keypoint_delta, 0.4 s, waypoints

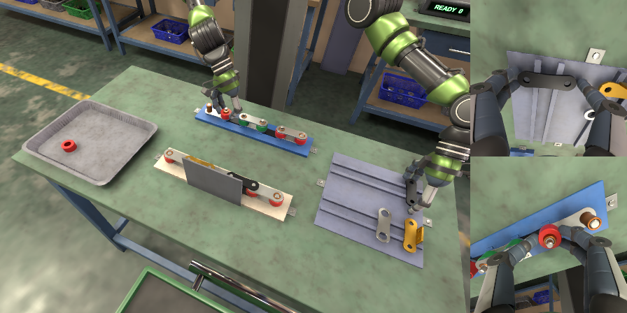R -17 557 629, 0 100 0, -71 0 71, 28, tips 0 -22 145, 12 23 146, -12 23 146. L 483 577 345, 1 100 2, -37 2 -93, 92, tips 0 55 146, 12 -54 147, -12 -54 147. Base. Camera 1439, 2 78 62, 100 -2 0

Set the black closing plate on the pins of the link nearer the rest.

R499490499506500495493500507t500495500i500505500m500505500 L500500500503500507497500492t500499500i500506500m500507500 B500500500
